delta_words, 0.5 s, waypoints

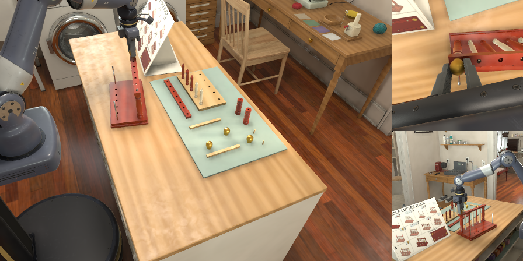R -241 707 1160, 0 100 -1, 43 0 -90, 25. Base. Camera 891, 3 71 70, 100 -4 0

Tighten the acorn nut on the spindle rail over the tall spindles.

R right 1 cw 38 close 25 B500500500
